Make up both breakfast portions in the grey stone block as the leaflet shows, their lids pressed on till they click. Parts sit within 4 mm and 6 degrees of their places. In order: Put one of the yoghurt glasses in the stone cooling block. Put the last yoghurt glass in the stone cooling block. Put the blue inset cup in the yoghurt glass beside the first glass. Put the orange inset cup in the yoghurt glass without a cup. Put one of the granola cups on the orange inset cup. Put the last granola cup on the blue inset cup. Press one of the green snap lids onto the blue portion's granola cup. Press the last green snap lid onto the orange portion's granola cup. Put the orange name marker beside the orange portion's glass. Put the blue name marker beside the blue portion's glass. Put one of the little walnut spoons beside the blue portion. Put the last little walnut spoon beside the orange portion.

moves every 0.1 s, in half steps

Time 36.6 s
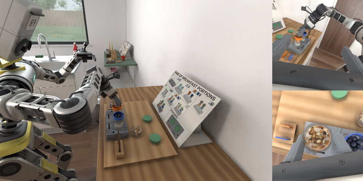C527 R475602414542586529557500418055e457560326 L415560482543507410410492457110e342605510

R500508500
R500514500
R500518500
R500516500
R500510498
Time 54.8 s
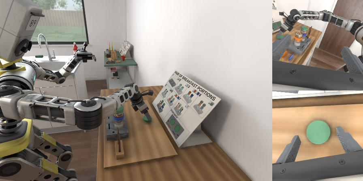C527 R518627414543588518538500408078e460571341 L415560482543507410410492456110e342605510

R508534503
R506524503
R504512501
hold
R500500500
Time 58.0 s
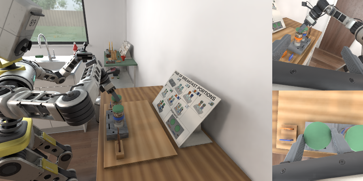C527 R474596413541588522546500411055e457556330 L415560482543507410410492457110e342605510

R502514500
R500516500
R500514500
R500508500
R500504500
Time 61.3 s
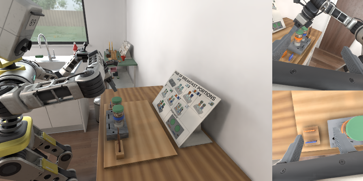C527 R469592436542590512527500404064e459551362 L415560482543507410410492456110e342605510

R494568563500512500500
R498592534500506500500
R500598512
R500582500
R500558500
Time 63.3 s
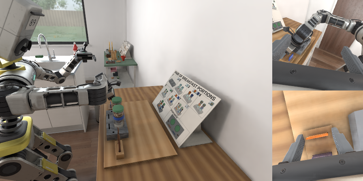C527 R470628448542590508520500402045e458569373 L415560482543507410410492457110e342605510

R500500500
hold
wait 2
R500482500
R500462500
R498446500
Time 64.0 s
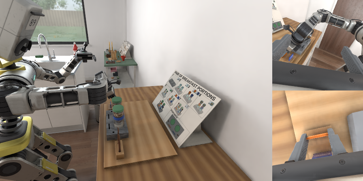C527 R470625448542590509520500402043e458567372 L415560482543507410410492457110e342605510

R493442495e501466494
R474454473e505470477
R455472449e509478459
R456488425
R469496411
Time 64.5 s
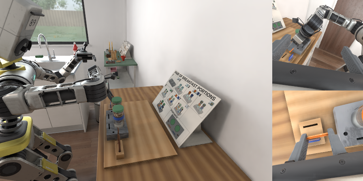C527 R463615441542590509520500402043e460561364 L415560482543507410410492457110e342605510

R478500404
R482502403
R488506407
R498510416
R511516444
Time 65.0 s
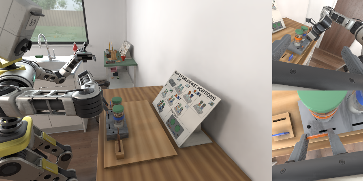C527 R459615416542590509520500402043e461561341 L415560482543507410410492457110e342605510

R519520473
R515514492
hold
hold
R500500500
hold
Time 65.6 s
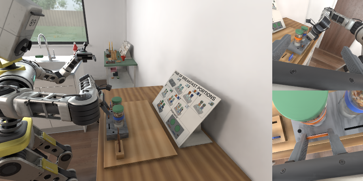C527 R462618410542590508520500402043e460563337 L415560482543507410410492457110e342605510

R500506500
R500514500
R500520500
R500520502
R500520500
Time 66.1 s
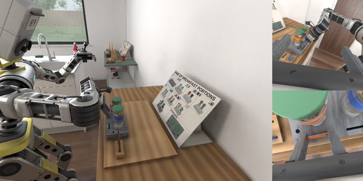C527 R462622410542590508520500402043e460565337 L415560482543507410410492457110e342605510

R500518500
R500510500
hold
hold
R500500500500500500515
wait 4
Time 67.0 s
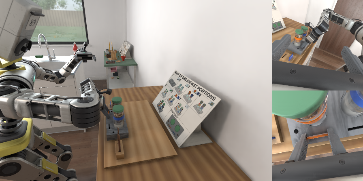C527 R462624410542590508520500402051e460566337 L415560482543507410410492457110e342605510

hold
hold
hold
hold
hold
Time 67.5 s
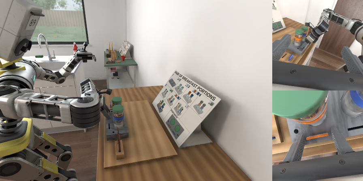C527 R462624410542590508520500402058e460566337 L415560482543507410410492457110e342605510

R492482499
R482464502e501476506
R481460529
R487468560498500502506
R493482588
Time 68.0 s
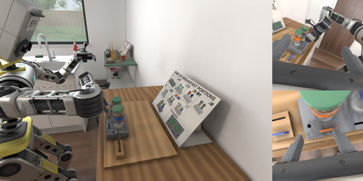C527 R458616419541591508520500402064e461562345 L415560482543507410410492457110e343606510

R495494601500500502500
R493502606
R493504602
R494510579500500502500
R497514553
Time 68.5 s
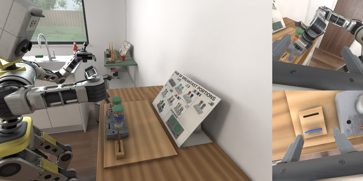C527 R456617443540592507519499402064e459563370 L415560482543507410410492457110e343606510

R499510524
hold
R500500500
hold
R502504500
R504514501
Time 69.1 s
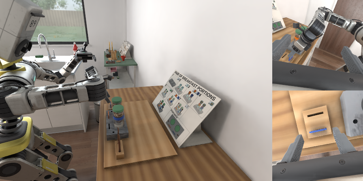C527 R456618445540591508520500402064e458564373 L415560482543507410410492457110e343606510

R508526501e500508502
R508538503e500512502
R510540503
R508536501
R506522501
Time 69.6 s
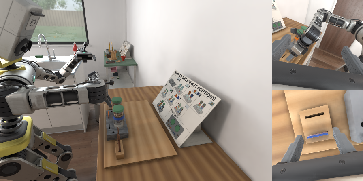C527 R459627446540591508520500402064e458567373 L415560482543507410410492457110e342605510

R502512500
hold
hold
R500500500500500500466
hold
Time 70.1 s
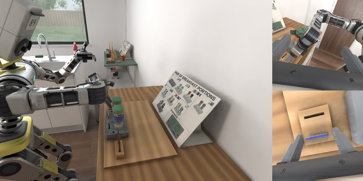C527 R459628446540591508520500402055e458568373 L415560482543507410410492457110e342605510

hold
hold
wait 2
R500478500
R500456500
R500438498
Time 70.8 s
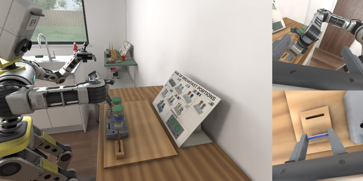C527 R459624446540591508520500402043e458566373 L415560482543507410410492457110e342605510

R501432492
R501440460
R502458423
R504478401
R505494393
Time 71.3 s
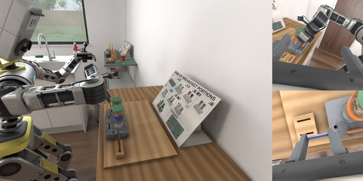C527 R459611435540591509520500402043e461560359 L415560482543507410410492457110e342605510

R504502391e500494389
R504504389
R502504389
R504504391
R511512396
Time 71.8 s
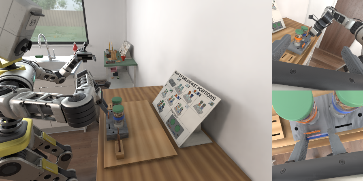C527 R461611403540591508520500402043e457560328 L415560482543507410410492457110e342605510

R518522405
R525532438
R525534473
R517522494
R506508499
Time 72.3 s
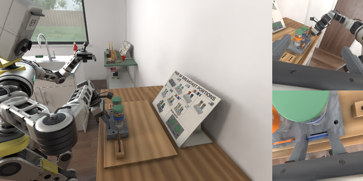C527 R466618389539592508520500402043e450564313 L415560482543507410410492457110e342605510

hold
hold
R500506500
R500514500
R500518500
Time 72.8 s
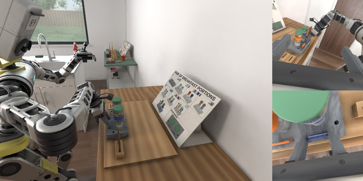C527 R466620389540591508520500402043e450565313 L415560482543507410410492457110e342605510

R500520500
R500520500
R500518500
hold
hold
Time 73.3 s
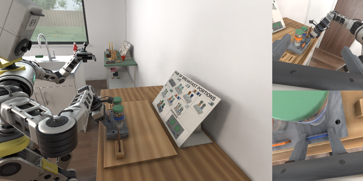C527 R466624389540591508520500402043e451567313 L415560482543507410410492457110e342605510

hold
R500500500500500500515
hold
hold
hold
hold
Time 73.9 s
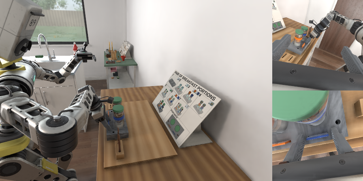C527 R466624389540591508520500402058e451567313 L415560482543507410410492457110e342605510

hold
R496484499
R491468493500500500494
R499456472
R509456444500500502492
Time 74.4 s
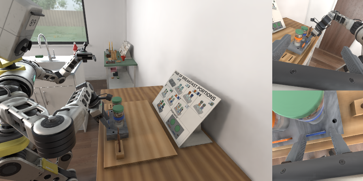C527 R465620388540591508520500402052e449565310 L415560482543507410410492457110e342605510

R517468423499500504500
R519484413499500504493
R521494409
R521496407500500502493
R521496409498500502500
